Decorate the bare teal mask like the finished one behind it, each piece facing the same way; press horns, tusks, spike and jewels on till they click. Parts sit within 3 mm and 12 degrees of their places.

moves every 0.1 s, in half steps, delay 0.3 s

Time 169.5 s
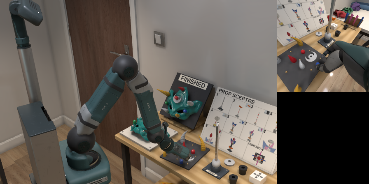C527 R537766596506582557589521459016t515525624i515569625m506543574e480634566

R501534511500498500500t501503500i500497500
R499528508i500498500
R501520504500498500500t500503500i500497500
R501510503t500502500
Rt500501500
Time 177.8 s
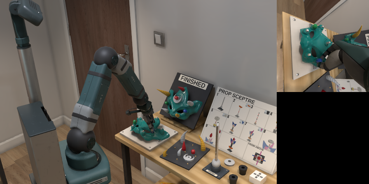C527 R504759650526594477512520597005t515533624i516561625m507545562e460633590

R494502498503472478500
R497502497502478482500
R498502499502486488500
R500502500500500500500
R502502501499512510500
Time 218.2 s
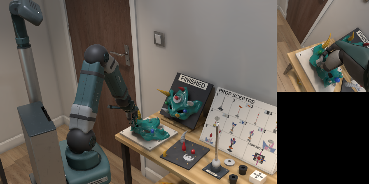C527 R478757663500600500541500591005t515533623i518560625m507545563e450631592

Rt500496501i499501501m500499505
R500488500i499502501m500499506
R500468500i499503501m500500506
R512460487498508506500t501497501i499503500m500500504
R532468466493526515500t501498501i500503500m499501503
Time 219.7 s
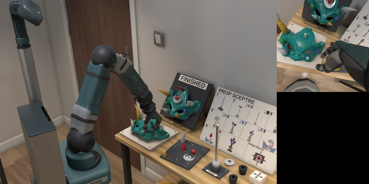C527 R502754637461592503587536534016t515525624i516569625m506544574e459628581

R570520419488566524500
R566522424489562522500
R552526441490548518500
R530530465494528511500
R513526485499512504500
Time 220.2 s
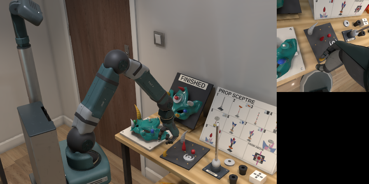C527 R519758618448583522580556478016t515525624i516569625m506544574e472632577

R504516495500504500500
hold
R500502500500500500500
hold
hold
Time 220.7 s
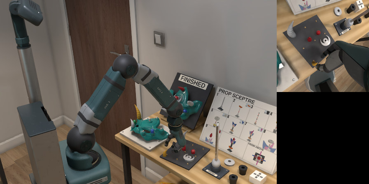C527 R525764612447580529570560461016t515525624i516569625m506544574e480637576

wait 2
R492512504
R483524507
R477532512
R477534512500498500500t500504500i499496500
R482528511500496500500t500504499i500497499
R487520506500496500500t500503500i500497500
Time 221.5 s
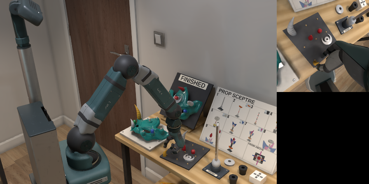C527 R523767613447580529570560462016t515525624i516569625m506544574e480638577

R492510504t500503500i500497500
Rt500500501i500499500
Rt500503499i500497499
Rt500505500i500496500
Ri500498501
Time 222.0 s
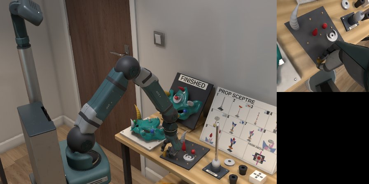C527 R519772615447580528571560463010t515529624i515565625m506544574e482641580

Rt500501501i500497501
Rt500502499i500498499
Rm500500498
Rt500507498i500495499m500500497
Rm500500497
Rm500500497
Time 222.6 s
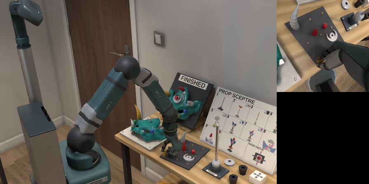C527 R519772615447580528571560463006t515532625i515561626m506544574e482641580

Ri501496499m500500497
R500498500t501505499
R500486500
R497470501
R487456515500506500500
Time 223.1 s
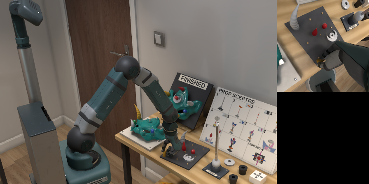C527 R519772615447580528571560463004t515533624i515561626m506544570e482641580

R471448533499512502500i500496499
R453450554497518501500
R440454571497522503500
R431458577497524503500
R431458577497526503500
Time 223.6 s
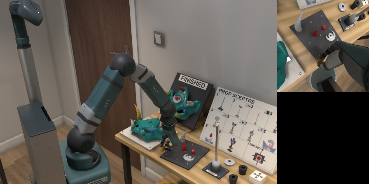C527 R516764618448580530569560460002t515535624i516560626m506544568e476636579

R437460572496524501500
R444464564496520501500
R460474548497516501500
R473482531498510499500
R486490517500506500500
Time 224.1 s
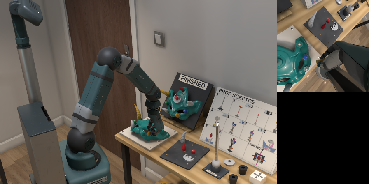C527 R500753637453580538558560445002t515535624i516560626m506544568e463631584

R496496507500502500500
hold
hold
hold
hold
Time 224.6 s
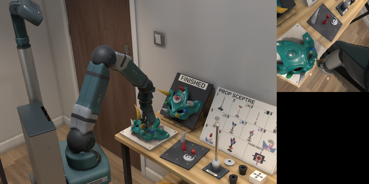C527 R493749645457580541553559439002t515535624i516560626m506544568e459630586

hold
R501506503503496499500
R503514503506492495500
R505518504508490494500
R507520504508490494500
R505518504
R502514501
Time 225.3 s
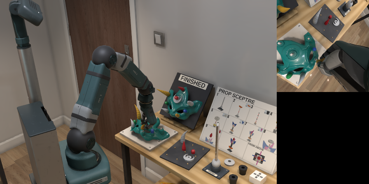C527 R494750645456580541555560442002t515535624i516560626m506544568e459630586

R500510500
R498508499
R497504503
R494502505500498500500
R494500505
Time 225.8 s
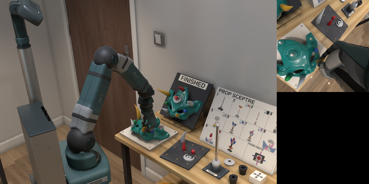C527 R495754646457580542559560446002t515535624i516560626m506544568e460632587

R494500505
hold
R497500501
hold
hold
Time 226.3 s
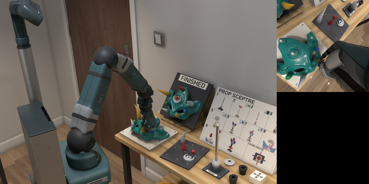C527 R493755647456580542560560447002t515534624i516560626m506544568e460632588

R499500502500498500500t500502500i500498500
R499502502t500499500i500499500
Rt500498500i500502500
Rt500496500i500504500
Rt500494500i500506500m500500502
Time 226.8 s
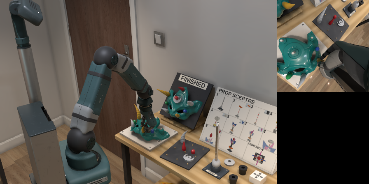C527 R493755647456580541560560447002t515535624i515560626m506544568e460632588

Ri499506499
Rm500500502
Ri500501500m500500502
Rm500500502
Rm500500502
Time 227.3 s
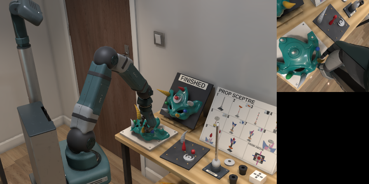C527 R493755647456580541560560448012t515528624i515566625m506544570e460632588

R501500498503496497500m500500502
R501502498509488492500
R498502499515478486500m500500502
R498502499521468479500
R498502499525462474500
R498502499524460470500
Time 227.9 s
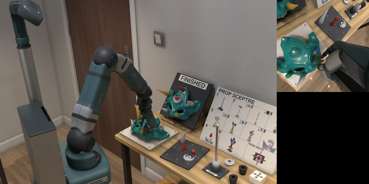C527 R493755647456580542565560454013t515528624i515567625m507544573e460632588

R496504499524458466500
R496504499522458463500
R496504499521460461500
R496502501520460458500
R496502501518462457500
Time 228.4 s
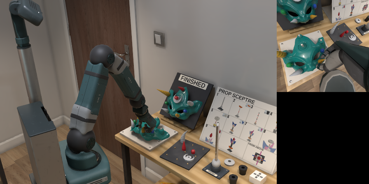C527 R493756647462581544589546492012t515528624i515567625m507544574e457629584

R496502501515468461500
R496502501511474466500t500503499i500497499
R496502501508482473500t501512497i501488497m500500498
R497500501505490485500t500504500i500496500m499500500
R500500500502496494500t499498501i499501501
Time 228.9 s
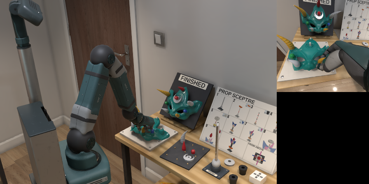C527 R492757647477586546596511528012t515528624i515567625m507544574e458629584

Rt501512496i502487496m500500499
R500502500500500500500t504533485i506468484m500500497
Rt506543475i509459474
Ri509461475m500500497
R499502502t505541476m500500497
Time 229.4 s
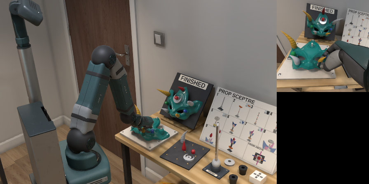C527 R492757647483587547594500534003t516534623i516560624m506544573e458630586

R499506502m500500497
R499512504m500500497
R498516506
R498520506500498500500m500500497
R498524506
R498528508t505541476m500500497
